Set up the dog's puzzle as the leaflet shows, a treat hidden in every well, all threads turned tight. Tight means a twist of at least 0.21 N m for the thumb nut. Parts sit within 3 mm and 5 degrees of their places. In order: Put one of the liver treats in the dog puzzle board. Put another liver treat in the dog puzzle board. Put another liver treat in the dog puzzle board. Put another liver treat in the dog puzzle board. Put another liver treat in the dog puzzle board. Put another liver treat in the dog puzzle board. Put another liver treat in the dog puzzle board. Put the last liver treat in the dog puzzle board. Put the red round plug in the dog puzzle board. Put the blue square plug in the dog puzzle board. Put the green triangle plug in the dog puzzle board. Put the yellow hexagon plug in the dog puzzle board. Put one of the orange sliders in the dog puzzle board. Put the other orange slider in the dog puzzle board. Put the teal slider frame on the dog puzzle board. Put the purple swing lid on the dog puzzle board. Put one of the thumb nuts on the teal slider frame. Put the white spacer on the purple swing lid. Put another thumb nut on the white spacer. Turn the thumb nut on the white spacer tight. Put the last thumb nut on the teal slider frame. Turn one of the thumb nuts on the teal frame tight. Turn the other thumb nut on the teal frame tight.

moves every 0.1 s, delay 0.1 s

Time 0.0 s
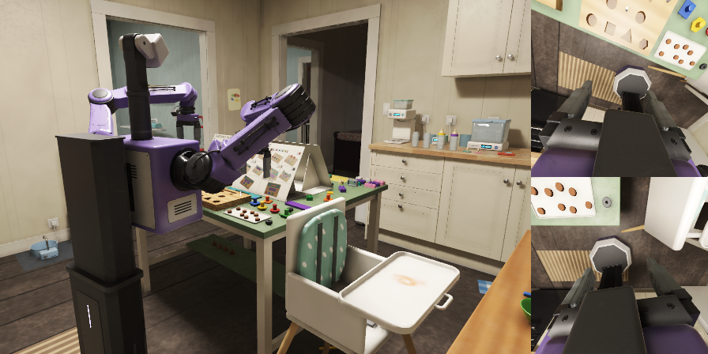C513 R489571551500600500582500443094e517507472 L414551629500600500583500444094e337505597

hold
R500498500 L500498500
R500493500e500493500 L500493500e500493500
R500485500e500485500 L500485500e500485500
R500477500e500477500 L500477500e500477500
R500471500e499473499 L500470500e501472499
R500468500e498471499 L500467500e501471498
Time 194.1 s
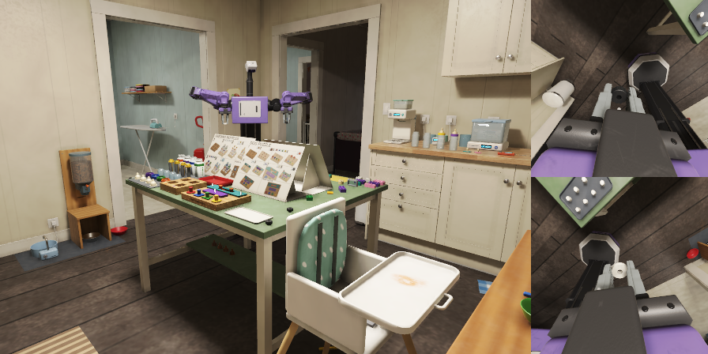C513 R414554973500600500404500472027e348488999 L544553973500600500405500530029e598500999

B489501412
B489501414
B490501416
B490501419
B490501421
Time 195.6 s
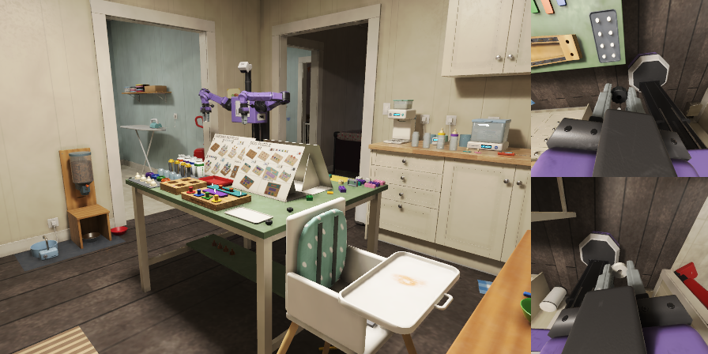C513 R364554999500600500412500548027e350488999 L456553959500600500454500589029e541500969

B497500469
B497500475
B497500480
L501499500 B498500486
R501499499 L502499500 B499500492
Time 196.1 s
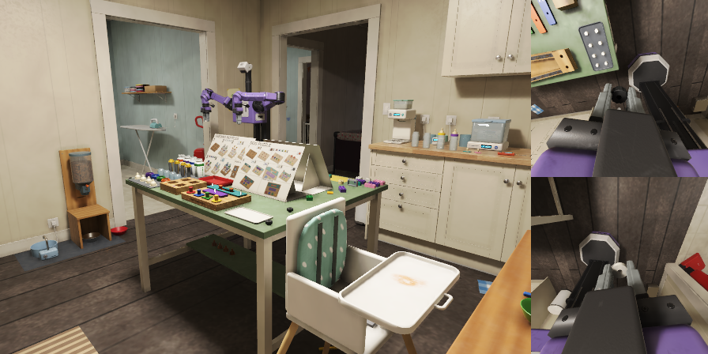C513 R363554999500600500417500556027e357488999 L446553963500600500463500593029e530500964

hold
hold
hold
L500500500
R500500501
hold
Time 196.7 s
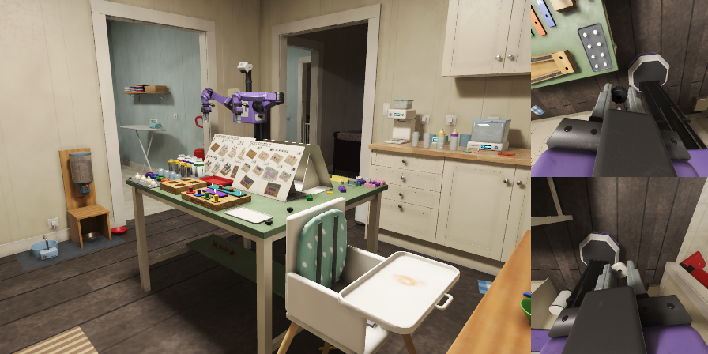C513 R363554999500600500418500557027e358488999 L445552963500600501464499593029e529501963

hold
hold
hold
B503500500
B507500500
B511500500
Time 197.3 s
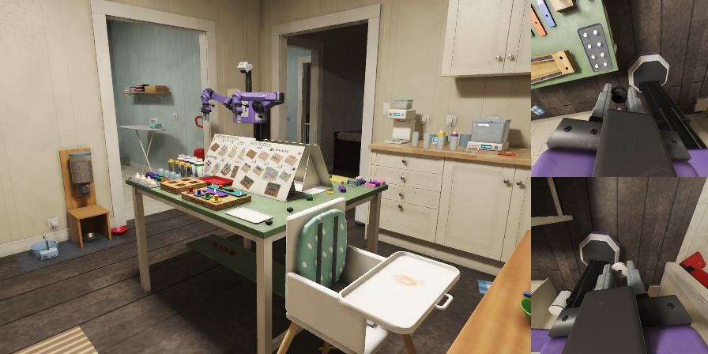C513 R363553999500600500418500557027e357488999 L445552963500600500463500593029e529501963

B514500500
B518500500
B523500501
B527500501
B530500501
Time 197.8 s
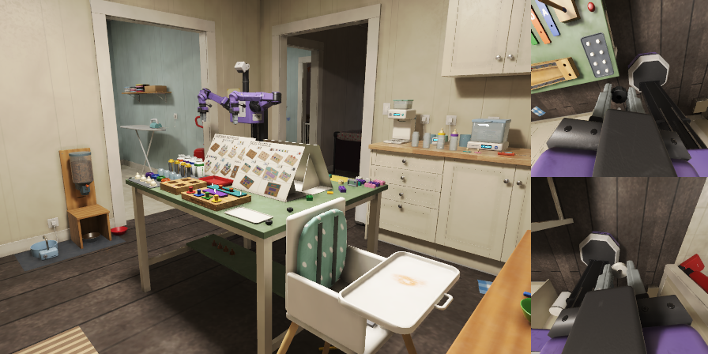C513 R355553999500600500418500557027e351488999 L438552957500600500463500593029e523501958

B533500501
B537500501
B541500501
B544500502
B547500503
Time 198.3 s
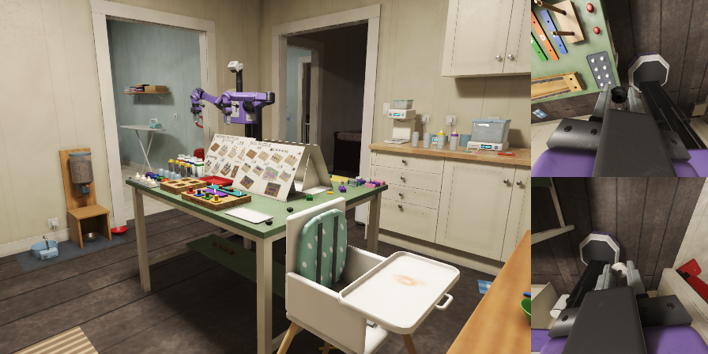C513 R340554999500600500417500556027e336488999 L424552944500600500463500593029e509501947

B551500503
B554500503
B556500503
B559500503
B562500503
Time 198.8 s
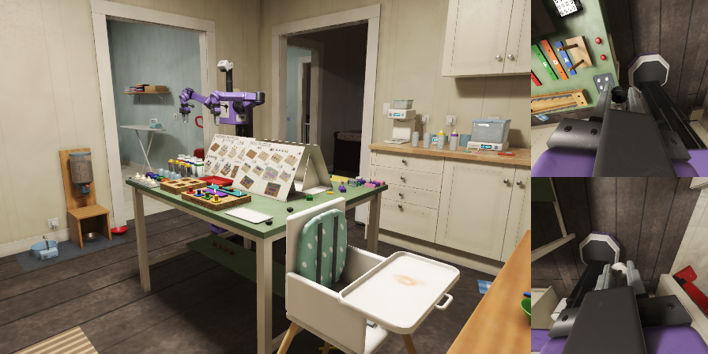C513 R319554999500600500417500555027e314488999 L403552926500600500462500592029e489501930

B564500504
B566500504
B568500504
B570500503
B572500504
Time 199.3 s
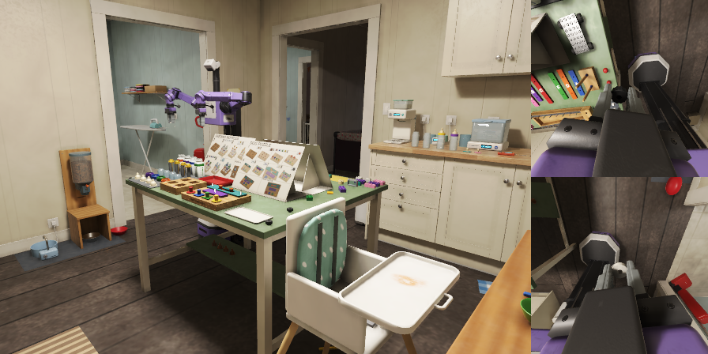C513 R292554999500600500416500554027e287488999 L378552904500600500461500592029e464501909

B574500504
B575500504
B576500504
B577501504
B577501504
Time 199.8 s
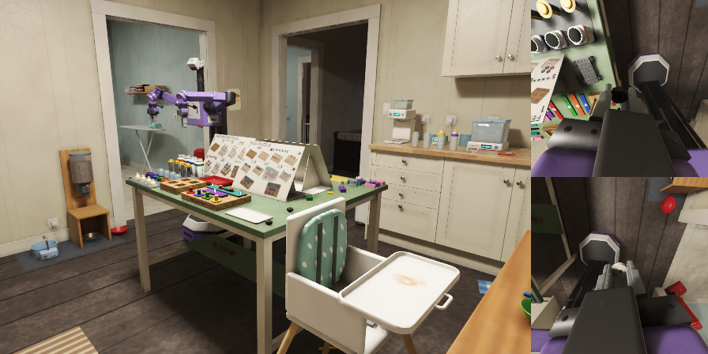C513 R262554974500600500415500553027e257488999 L349552878500600500459500591029e436501884

B578500503
B578500502
B578500504
B578501505
B578501504
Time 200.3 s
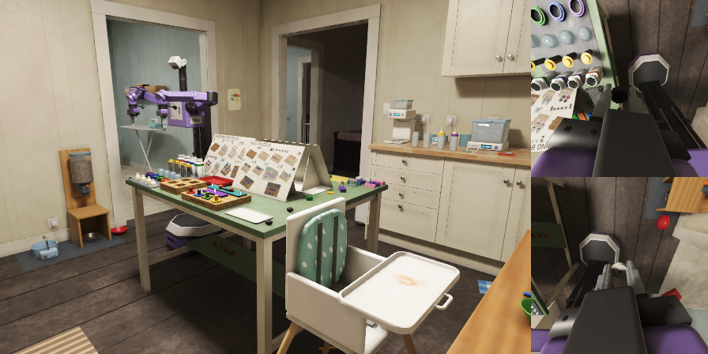C513 R232554945500600500415500552027e225488999 L320552850500600500458500591029e406501858

B578500503
B577500502
B576500504
B575500504
B573500504
